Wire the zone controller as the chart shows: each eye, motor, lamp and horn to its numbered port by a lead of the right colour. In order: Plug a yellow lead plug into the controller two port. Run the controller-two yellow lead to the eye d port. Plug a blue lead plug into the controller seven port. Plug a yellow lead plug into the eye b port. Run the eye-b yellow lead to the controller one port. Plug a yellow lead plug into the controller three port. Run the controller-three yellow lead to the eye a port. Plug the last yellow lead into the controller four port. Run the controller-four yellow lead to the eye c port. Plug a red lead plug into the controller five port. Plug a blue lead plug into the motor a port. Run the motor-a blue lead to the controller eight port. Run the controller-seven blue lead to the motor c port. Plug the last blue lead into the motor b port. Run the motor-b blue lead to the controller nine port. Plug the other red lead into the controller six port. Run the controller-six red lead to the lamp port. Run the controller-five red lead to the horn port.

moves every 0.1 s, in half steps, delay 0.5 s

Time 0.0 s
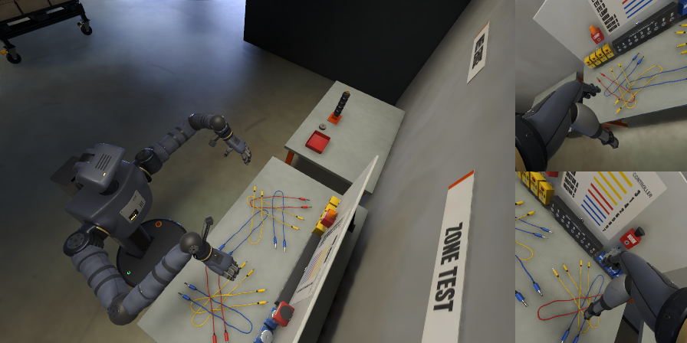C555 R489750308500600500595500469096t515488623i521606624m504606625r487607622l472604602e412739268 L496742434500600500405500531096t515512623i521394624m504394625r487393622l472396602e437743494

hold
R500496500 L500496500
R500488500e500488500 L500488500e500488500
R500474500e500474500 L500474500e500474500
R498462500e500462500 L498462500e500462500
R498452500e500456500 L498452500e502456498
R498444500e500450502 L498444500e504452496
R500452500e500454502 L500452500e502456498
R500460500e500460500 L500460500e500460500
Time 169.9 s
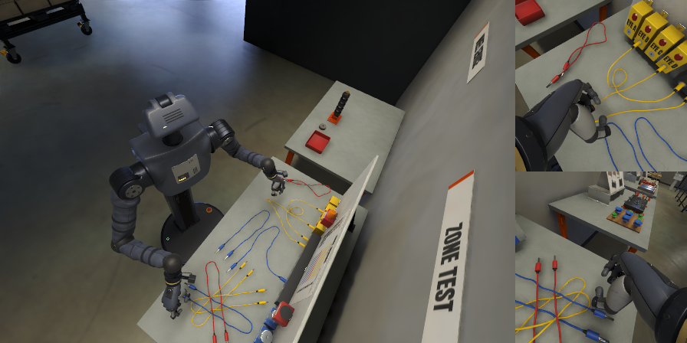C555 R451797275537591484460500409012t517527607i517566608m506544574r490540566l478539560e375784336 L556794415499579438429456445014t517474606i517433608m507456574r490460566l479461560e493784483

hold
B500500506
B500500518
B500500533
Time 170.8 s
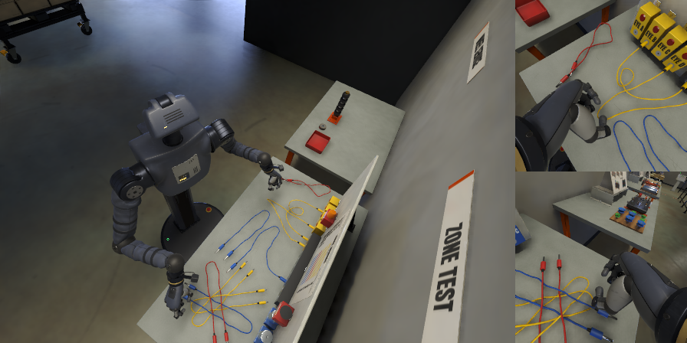C555 R456797276538591485463500407012t517527607i517566608m506544574r490540566l478539560e376784335 L553793423500578438429456444014t517474606i517433608m507456574r490460566l479461560e486782489

B500500574
R501498502 B500500570
B500500563
R500500500 B500500552
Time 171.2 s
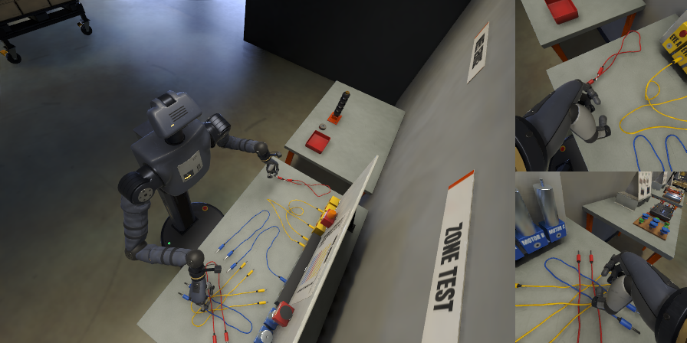C555 R482797284540591492480500402012t517527607i517566608m506544574r490540566l478539560e391784329 L551793446511578439440456433014t517474606i517433608m507456574r490460566l479461560e474782499

B500500540
R497500497 L501500497 B500500526
R497500497 B500500512
R497500497 L501500496
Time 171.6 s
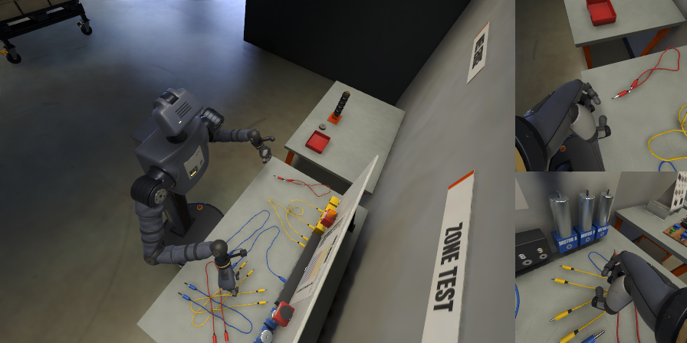C555 R510797300541591500501500400012t517527607i517566608m506544574r490540566l478539560e412784325 L543793473524578443456456422014t517474606i517433608m507456574r490460566l479461560e456782508

hold
hold
R500500500
hold
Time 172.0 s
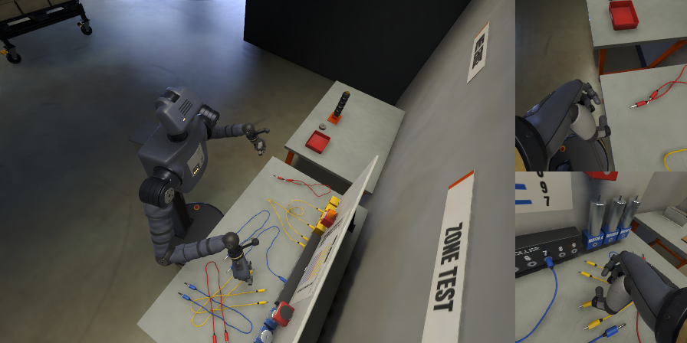C555 R522797310541591505511500401012t517527607i517566608m506544574r490540566l478539560e425784324 L537793485530578445465456417014t517474606i517433608m507456574r490460566l479461560e445782512

hold
R504508492
R508520485
R517536474
R525550465500502500500
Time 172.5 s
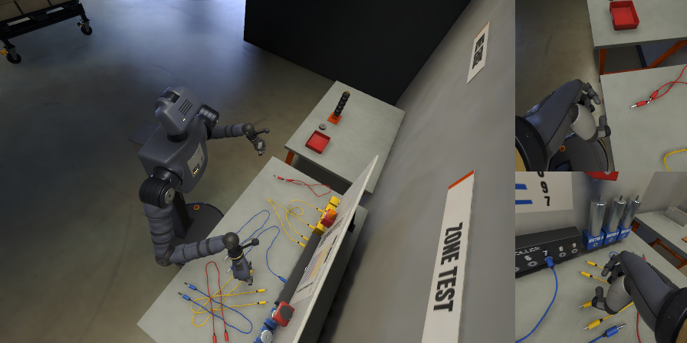C555 R522797310541591505511500401012t517527607i517566608m506544574r490540566l478539560e425784324 L537793485530578446465456417014t517474606i517433608m507456574r490460566l479461560e445783512

R531560459
R531562459
R525554467
R519542480e510498497
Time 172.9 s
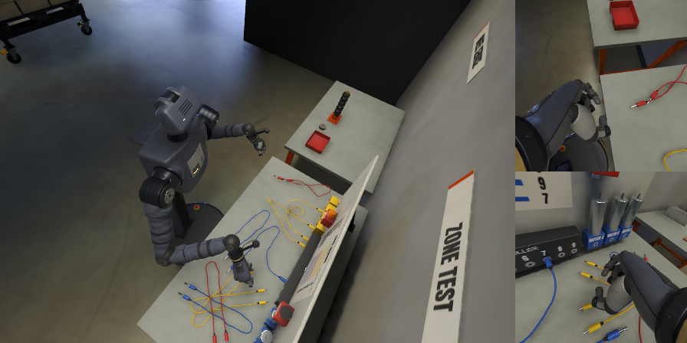C555 R523800307541591505511500401012t517527607i517566608m506544574r490540566l478539560e425784324 L537793485530578446464456417014t517474606i517433608m507456574r490460566l479461560e445783512

R510528491
R503516495
hold
hold
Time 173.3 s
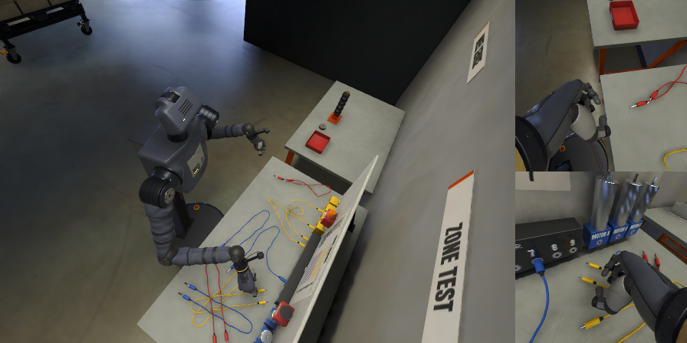C555 R529812299540591505511500401012t517527607i517566608m506544574r490540566l478539560e427784324 L537793485530578446465456417014t517474606i517433608m507456574r490460566l479461560e445783512

hold
R504508499500508500500
R510516499500516500500
R516526499498524501500
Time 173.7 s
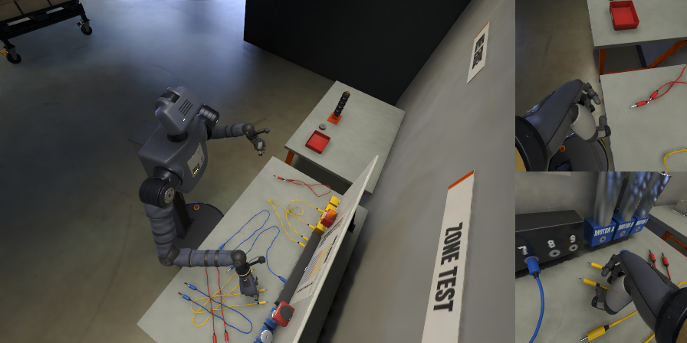C555 R531818297541591504511500401012t517527607i517566608m506544574r490540566l478539560e428784324 L537793485530578446465456417014t517474606i517433608m507456574r490460566l479461560e445783512

R520532498498528501500
R514536498500522500500
R506534500500512500500
R502526499
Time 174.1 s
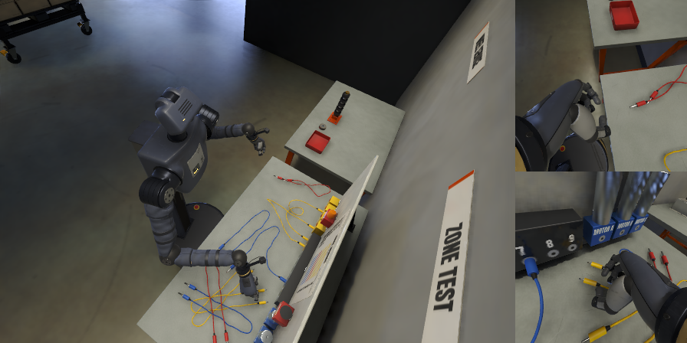C555 R532819297541591503507500400012t517527607i517566608m506544574r490540566l478539560e429784325 L537793485530578446464456417014t517474606i517433608m507456574r490460566l479461560e445783512

R500518500
hold
R500504500
hold
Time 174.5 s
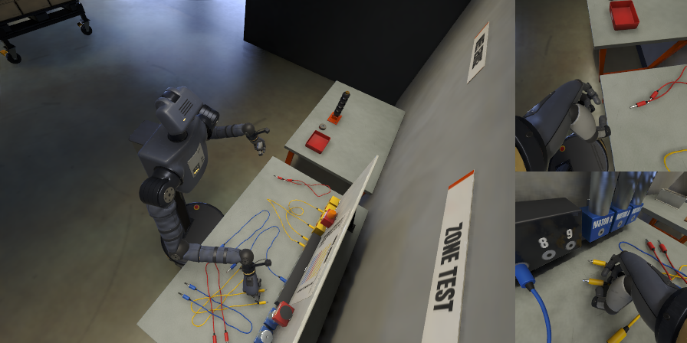C555 R535826296540591496490500400012t517527607i517566608m506544574r490540566l478539560e437786331 L537793485530578446465456417014t517474606i517433608m507456574r490460566l479461560e445783512

hold
Rt501504500i501496500
Rt501505500i501495500
Rt500505500
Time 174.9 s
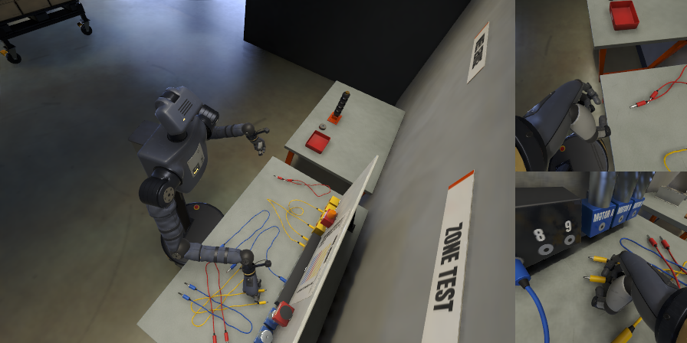C555 R535829296541591495489500401012t517528606i517566608m506544574r490540566l478539560e438787333 L537793485530578446464456417014t517474606i517433608m507456574r490460566l479461560e445783512

Ri500495500
Ri500495500
Rt499501500i500495500
Rt499502500i500497500
Rt500501499i500498499
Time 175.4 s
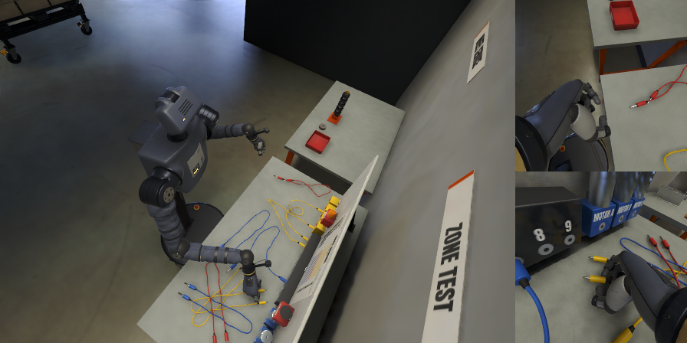C555 R535829296540591495489500401008t518530606i518563608m506544574r490540566l478539560e438787333 L537793485530578446465456417014t517474606i517433608m507456574r490460566l479461560e445783512

Rt501505497i501494496m500500497r500500497l501501498
Rt501510495i502490494
Rt501508496i502492495m500500497r500500497l501501497
Rt500506498i501495498m500500497r500500497l501500497
